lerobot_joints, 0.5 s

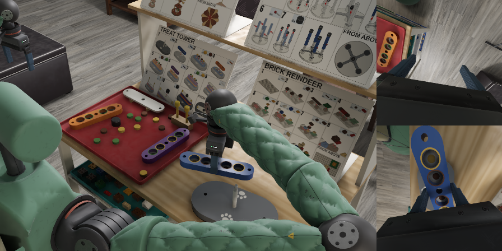R joints 159 68 -139 137 -62 86 -47, 478 -326 164, 0 1 -100, 97 26 0, 54. L joints 122 87 -92 119 107 -115 35, 516 552 226, 0 0 -100, 0 100 0, 110. Torso joints 453. Camera -339 -710 989, 68 40 -61, 52 -86 1
{"right_j1.pos": 159.4, "right_j2.pos": 67.6, "right_j3.pos": -139.5, "right_j4.pos": 136.7, "right_j5.pos": -62.4, "right_j6.pos": 86.1, "right_j7.pos": -47.3, "right_grip.pos": 49, "left_j1.pos": 122.3, "left_j2.pos": 87.1, "left_j3.pos": -92.3, "left_j4.pos": 118.7, "left_j5.pos": 106.8, "left_j6.pos": -115.1, "left_j7.pos": 35.4, "left_grip.pos": 100, "t1.pos": 452.8}

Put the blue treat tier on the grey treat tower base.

{"right_j1.pos": 153.5, "right_j2.pos": 81.9, "right_j3.pos": -130.8, "right_j4.pos": 136.2, "right_j5.pos": -68.7, "right_j6.pos": 99.9, "right_j7.pos": -38.7, "right_grip.pos": 36, "left_j1.pos": 122.2, "left_j2.pos": 87.1, "left_j3.pos": -92.4, "left_j4.pos": 118.7, "left_j5.pos": 106.7, "left_j6.pos": -115.0, "left_j7.pos": 35.2, "left_grip.pos": 100, "t1.pos": 454.1}
